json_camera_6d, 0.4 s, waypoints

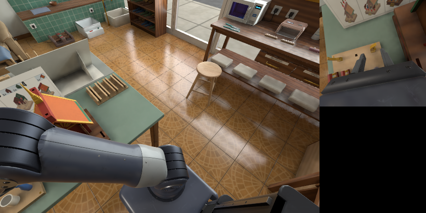R -569 264 549, -40 17 90, 72 -55 43, 46. Base. Camera 684, 0 -61 -79
{"arm": {"position": [-0.569, 0.264, 0.549], "rotation": [-0.566, -0.819, -0.097, 0.720, -0.548, 0.425], "gripper": 0.046}, "base": [0.000, 0.000, 0.000]}

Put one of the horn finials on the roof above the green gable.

{"arm": {"position": [-0.588, 0.271, 0.593], "rotation": [-0.568, -0.818, -0.089, 0.720, -0.546, 0.427], "gripper": 0.033}, "base": [0.000, 0.000, 0.000]}
